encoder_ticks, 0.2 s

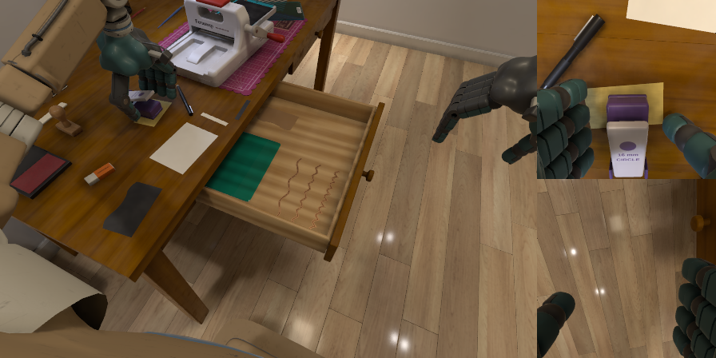R joints 62 16 62 25 -115 -66, 684 -194 837, 2 10 -99, 16 98 10, 114, tips 0 -71 181, 43 68 184, 14 68 184, -14 68 184, -43 68 184. L joints 31 57 77 52 -108 2, 527 574 796, 0 5 -100, -100 -7 -1, 79, tips 0 54 180, 43 -51 183, 14 -51 183, -14 -51 183, -43 -51 183. Torso joints 384. Camera 111 34 1272, 53 24 -81, 41 -91 0
2752,2231,2749,2334,736,1292,114,0,-71,181,43,68,184,14,68,184,-14,68,184,-43,68,184,2401,2700,2929,2635,817,2066,79,0,54,180,43,-51,183,14,-51,183,-14,-51,183,-43,-51,183,384

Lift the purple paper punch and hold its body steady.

2752,2231,2748,2334,737,1291,115,0,-72,181,43,69,184,14,69,184,-14,69,184,-43,69,184,2402,2696,2923,2631,819,2062,80,0,55,180,43,-51,184,14,-51,184,-14,-51,184,-43,-51,184,384
